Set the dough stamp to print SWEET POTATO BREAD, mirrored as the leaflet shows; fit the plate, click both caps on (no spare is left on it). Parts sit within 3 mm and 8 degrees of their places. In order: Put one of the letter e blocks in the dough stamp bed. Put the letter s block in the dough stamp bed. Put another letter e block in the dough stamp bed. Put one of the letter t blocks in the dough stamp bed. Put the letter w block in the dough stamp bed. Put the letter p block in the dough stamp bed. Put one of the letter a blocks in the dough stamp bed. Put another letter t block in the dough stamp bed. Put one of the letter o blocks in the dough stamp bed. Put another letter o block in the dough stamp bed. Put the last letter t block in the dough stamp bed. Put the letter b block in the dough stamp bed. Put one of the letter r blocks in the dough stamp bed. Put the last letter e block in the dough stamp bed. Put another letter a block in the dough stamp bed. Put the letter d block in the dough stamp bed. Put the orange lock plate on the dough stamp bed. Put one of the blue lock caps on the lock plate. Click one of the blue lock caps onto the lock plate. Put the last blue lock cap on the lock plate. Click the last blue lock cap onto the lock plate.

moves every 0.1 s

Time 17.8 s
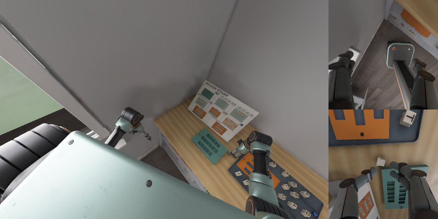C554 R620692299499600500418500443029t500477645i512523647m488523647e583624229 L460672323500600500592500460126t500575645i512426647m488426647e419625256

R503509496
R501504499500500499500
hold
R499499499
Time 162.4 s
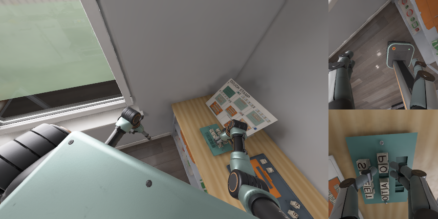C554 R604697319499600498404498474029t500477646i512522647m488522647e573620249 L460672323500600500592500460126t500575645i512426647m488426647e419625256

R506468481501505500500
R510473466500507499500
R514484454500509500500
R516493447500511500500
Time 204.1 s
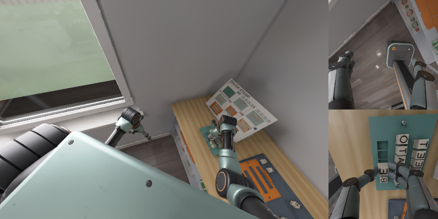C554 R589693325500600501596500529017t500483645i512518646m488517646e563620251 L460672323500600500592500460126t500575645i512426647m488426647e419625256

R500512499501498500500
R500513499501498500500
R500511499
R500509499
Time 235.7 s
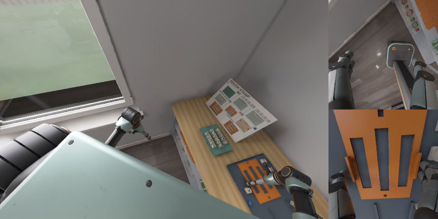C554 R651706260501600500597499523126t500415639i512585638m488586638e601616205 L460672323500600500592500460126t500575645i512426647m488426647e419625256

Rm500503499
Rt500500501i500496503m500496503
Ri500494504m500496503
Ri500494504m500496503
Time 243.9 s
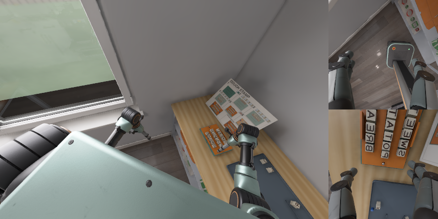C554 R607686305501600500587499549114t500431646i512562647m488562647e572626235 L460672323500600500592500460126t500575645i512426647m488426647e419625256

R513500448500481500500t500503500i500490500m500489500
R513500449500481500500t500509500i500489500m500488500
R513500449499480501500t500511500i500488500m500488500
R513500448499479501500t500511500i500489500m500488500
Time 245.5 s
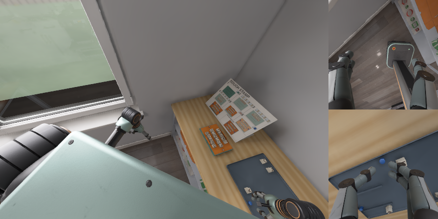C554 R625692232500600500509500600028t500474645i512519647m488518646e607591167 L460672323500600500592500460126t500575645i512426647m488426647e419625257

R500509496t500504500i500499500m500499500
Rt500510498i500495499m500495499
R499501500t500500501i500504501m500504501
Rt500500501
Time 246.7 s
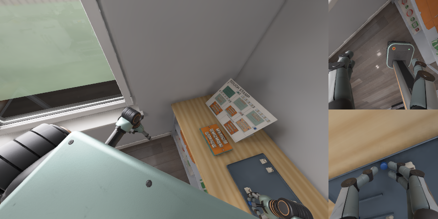C554 R625703231500600500508500600022t500480645i512518646m488518646e599602169 L460672323500600500592500460126t500575645i512426647m488426647e419625257

R499509499
R499505499
hold
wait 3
Rt500504500i500497500m500496500
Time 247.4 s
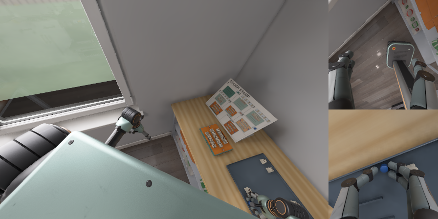C554 R625705231500600500508500600022t500480645i512518646m488518646e596604170 L460672323500600500592500460126t500575645i512426647m488426647e419625257

Rt500505500i500496500
Rt500505500m500495500
Rt500505500i500496500m500496500
Rt500502499i500499500m500499500
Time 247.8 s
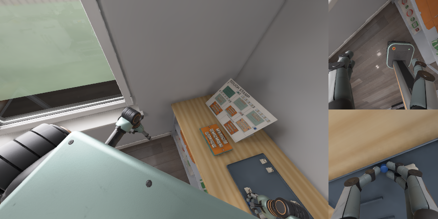C554 R625705231500600500508500600012t500485646i512515647m488513646e596604170 L460672323500600500592500460126t500575645i512426647m488426647e419625257

Rt500506498i500496499m500496499
Rt500507497i500494498m500496498
Rt500503499i500496499m500498499
R500498500t500504499i500495498m500497499
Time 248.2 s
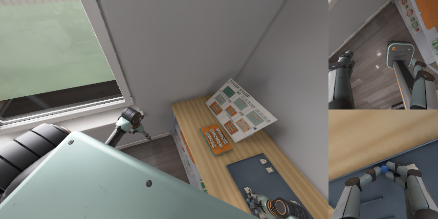C554 R625705231500600500508500600009t500487645i512515647m488512646e596604170 L460672323500600500592500460126t500575645i512426647m488426647e419625257

R500493500t500505498i500494498
R499485500t500506498i500493498m500496499
R499473502500504499500
R498463507500507500500
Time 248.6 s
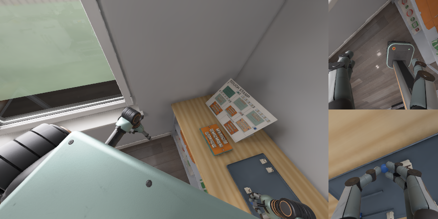C554 R625697232501600500512500599009t500487645i512514646m488511646e601599168 L460672323500600500592500460126t500575645i512426647m488426647e419625257

R494464521500512500500
R490471535500517500500t500507498
R488483545500520500500t500507497i500492497m500496499
R487491549500521501500t500505498i500494498m500498499
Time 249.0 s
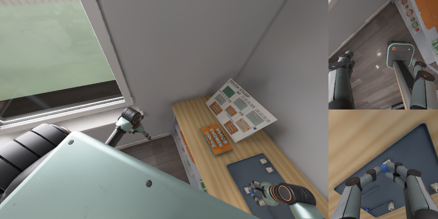C554 R621687247500600500536500593008t500487645i512514647m488511646e603601172 L460672324500600500592500460126t500575645i512426647m488426647e419625257

R486497550500523501500t500504498
R487499550500524500500i500495498
R487499550500525500500t500504499m500499500
R487499549500524499500
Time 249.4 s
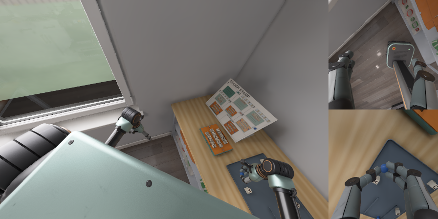C554 R616686269499600500566500575009t500487645i512514646m488511646e589620192 L460672323500600500592500460126t500575645i512426647m488426647e419625256

R487499549500524499500i500494498m500498500
R486499549500523500500t500505498
R487499548500522500500t500504498i500495498m500498499
R488501546500520499500m500499499
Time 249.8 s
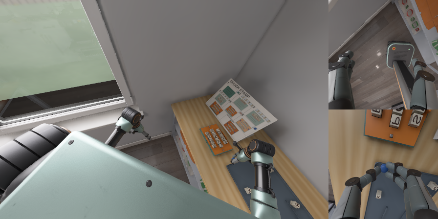C554 R611686289500600500587500549009t500487645i512514646m488511646e579627214 L460672323500600500592500460126t500575645i512426647m488426647e419625256

R489503542500517499500t500503499
R490506536501514500500
R493509525501510500500t500504498
R495512517501507499500t500505498m500498500
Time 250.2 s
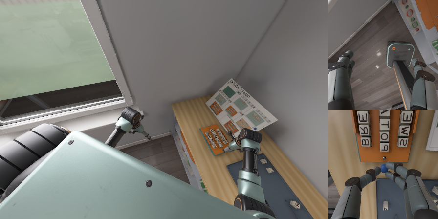C554 R608690303500600500595500532009t500487645i512514646m488511646e574626230 L460672323500600500592500460126t500575645i512426647m488426647e419625256

R497511509501504500500
R499508503500503500500t500505498i500494498
R500504499m500498499
hold
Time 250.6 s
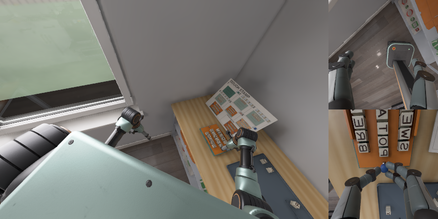C554 R607693305500600500596500529008t500487645i512514646m488511646e573626233 L460672323500600500592500460126t500575645i512426647m488426647e419625256

hold
R499504499500500497500
R499510500499500494500
R499512499
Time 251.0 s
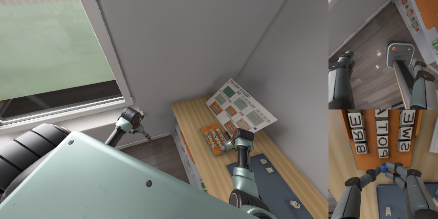C554 R607695305504600499596496529008t500487645i512514646m488511646e571626234 L460672323500600500592500460126t500575645i512426647m488426647e419625256

R500510499499500498500
R500508499
R499505499
hold
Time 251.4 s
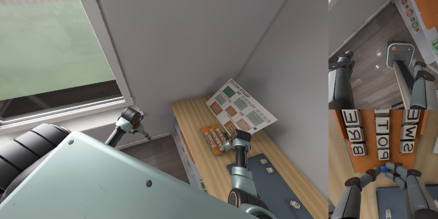C554 R607699305506600498596495529008t500487645i512514646m488511646e571626235 L460672323500600500592500460126t500575645i512426647m488426647e419625256

R500500499
hold
hold
Rt500504499i500495499
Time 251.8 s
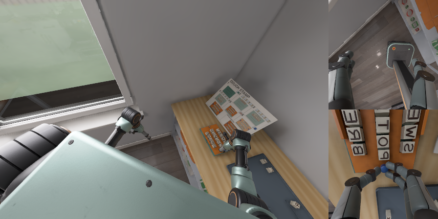C554 R607699305506600498596495529008t500487645i512514646m488511646e571626235 L460672323500600500592500460126t500575645i512426647m488426647e419625256

Rt500501500i500498500m500499500
Rt500499500i500501500m500501500
Rt500498500i500502500m500502500
Rt500497500i500504500m500504500
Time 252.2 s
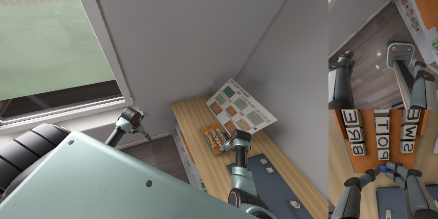C554 R607699305506600498596495529012t500485645i512515647m488512646e571626235 L460672323500600500592500460126t500575645i512426647m488426647e419625256

Rt500496500i500504500m500505500
hold
Rt500497500m500504500
hold
hold
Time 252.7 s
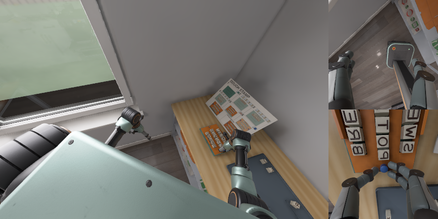C554 R607699305506600498596495529021t500481645i512519647m488518646e571626235 L460672323500600500592500460126t500575645i512426647m488426647e419625256

R500498499
R500495500501500503500m500501501
R500491500502500506500
R501488500
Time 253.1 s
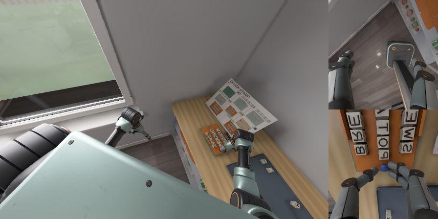C554 R607697305501600500596499529021t500480645i512519647m488519647e572626234 L460672323500600500592500460126t500575645i512426647m488426647e419625256

R502488500
R505491501
R509494502
R511498502
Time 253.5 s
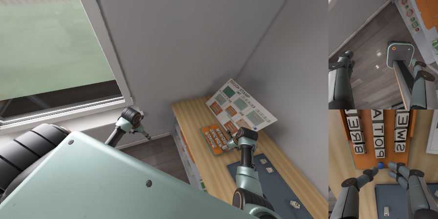C554 R610694306501600500596499529021t500480645i512519647m488519647e575625235 L460672323500600500592500460126t500575645i512426647m488426647e419625256

R511501502
R507503501
R503504500
R500504500
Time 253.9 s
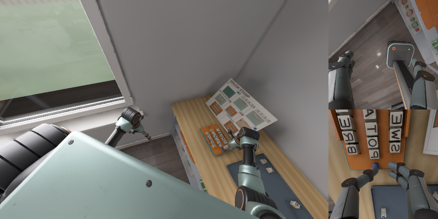C554 R612696307500600500596500528021t500480645i512519647m488519647e577624236 L460672323500600500592500460126t500575645i512426647m488426647e419625256

R500503499
R500503499
R500503499
R500503499t500499500
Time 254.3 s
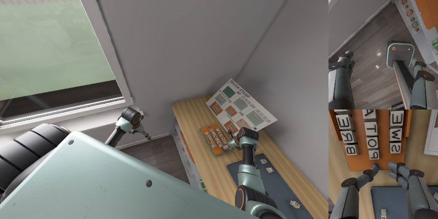C554 R613697307500600500596500529021t500481645i512519647m488519647e577624237 L460672323500600500592500460126t500575645i512426647m488426647e420625256

R500504499
R500505499
R500505499t500499501
R500505499
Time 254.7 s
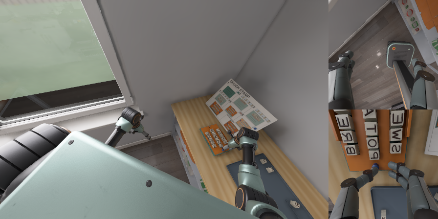C554 R613697307500600500596500529021t500480645i512519647m488519647e578624238 L460672323500600500592500460126t500575645i512426647m488426647e420625257

hold
R500502499
R500498499t500498502
R500494499
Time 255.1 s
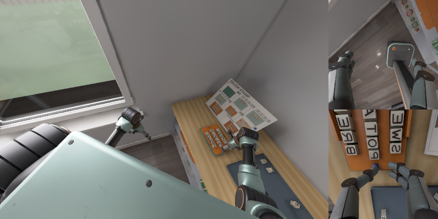C554 R612696307500600500596500529022t500480646i512519647m488519647e577624237 L460672323500600500592500460126t500575645i512426647m488426647e419625256

R498491498
R494491496
R490495495t500501499
R488499496
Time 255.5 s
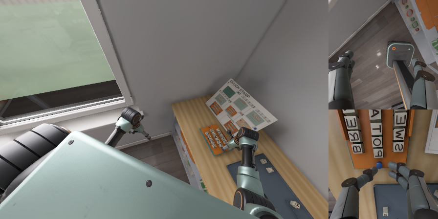C554 R610694306501600500596499529023t500479646i512519647m488519647e575625235 L460672323500600500592500460126t500575645i512426647m488426647e419625256

R489501497
R493505497
R497508498
R499509499
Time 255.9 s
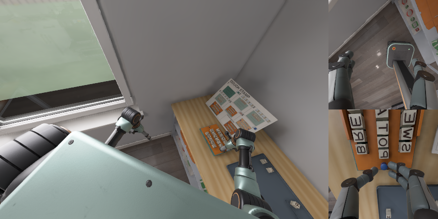C554 R607697305500600500596500529022t500480645i512519647m488519647e573626234 L460672323500600500592500460126t500575645i512426647m488426647e419625256

R499509499
R500506499
R500504499
hold
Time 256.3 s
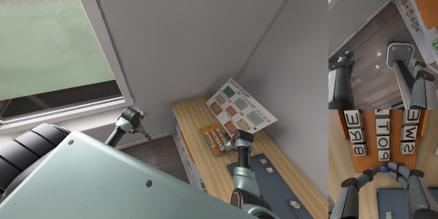C554 R607700305500600500596500529022t500480645i512519647m488519647e573625235 L460672323500600500592500460126t500575645i512426647m488426647e419625256

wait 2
Rt500505500i500495500m500494500
hold
Rt500505500i500495500m500494500
Rt500502499i500498499m500498499
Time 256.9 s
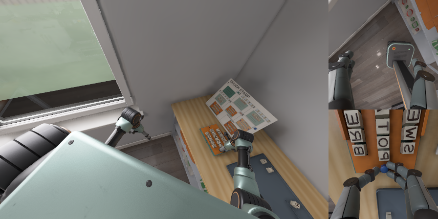C554 R607699305500600500596500529014t500484645i512515647m488515647e573625235 L460672323500600500592500460126t500575645i512426647m488426647e419625256

Rt500507498i500494498m500494498
Rt500508497i500493498m500493497
Rt500509496i500493497m500492497
R500498499t500508497
R500497499i500493498
hold
R500497499t500508497i500493498
Rt500509496i500492497m500492497
hold
Rm500493498
Rt500508497i500493497m500494498
Rt500504499i500496499m500497499
Rt500500499i500499500m500500499
Rt500499500i500502500m500502500
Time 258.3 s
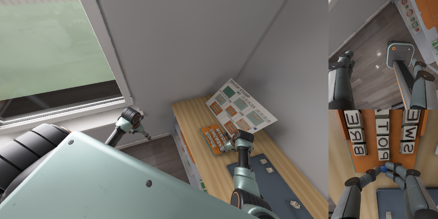C554 R607699305500600500596500529009t500486645i512513647m488512646e573626234 L460672323500600500592500460126t500575645i512426647m488426647e419625256

Rt500498500i500503500m500503500
Rt500496500i500504500m500504500
Rt500495500i500505500m500505500
Rm500505500
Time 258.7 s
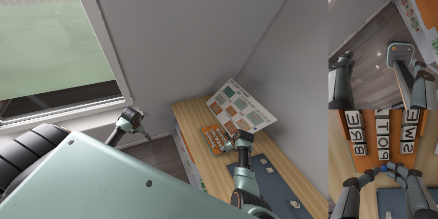C554 R607699305501600500596500529017t500483645i512517647m488516646e573626235 L460672323500600500592500460126t500575645i512426647m488426647e419625256

hold
Rt500498500
hold
R499495499
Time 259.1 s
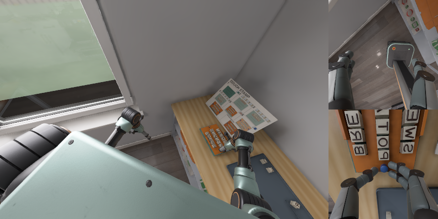C554 R607699305500600500596500529022t500480645i512519647m488519646e573626235 L460672323500600500592500460126t500575645i512426647m488426647e419625256

R499488499
R504480495
R514474488
R524476478500499501500
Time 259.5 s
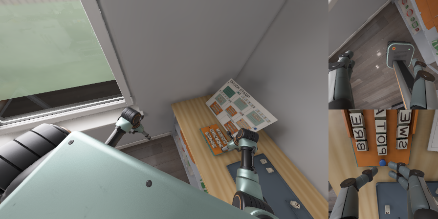C554 R609692303501600500596499528023t500479645i512519647m488519646e575626231 L460672323500600500592500460126t500575645i512426647m488426647e419625256

R533482469
R538490465500499500500
R539495464500499500500
R540497463500498500500
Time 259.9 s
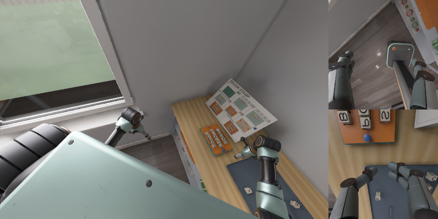C554 R624687290500600500595500530023t500479645i512519647m488519646e587624219 L460672323500600500592500460126t500575645i512426647m488426647e419625256

R540498464500498500500
R538499464
R538498463500498500500
R538498461500498500500
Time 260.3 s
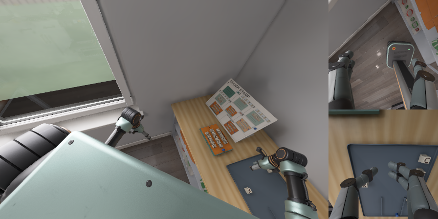C554 R640686274500600500595500533023t500479645i512519647m488519646e600617207 L460672323500600500592500460126t500575645i512426647m488426647e419625256

R537498460500498500500
R534497459500498500500
R532496456500498500500
R530495456
